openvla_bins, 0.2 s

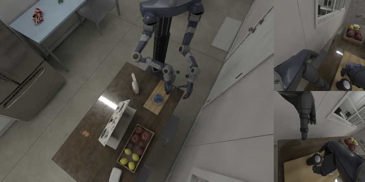R 316 -11 1436, 6 39 92, 19 90 -39, 33, tips 15 14 124, 15 80 126, 6 44 74, -10 40 66, -21 39 59. L 422 14 1374, -56 40 73, -31 -91 26, 96, tips 15 12 123, 21 -106 124, 4 -106 125, -13 -107 122, -28 -104 102. Base. Camera 1425, -6 -39 -92

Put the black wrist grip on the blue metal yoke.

128 133 139 127 128 129 101 128 128 128 128 128 128 128 128 128 128 128 128 128 128 128 128 128 128 128 128 128 255 128 128 128 128 128 128 128 128 128 128 128 128 128 128 128 128 128 128
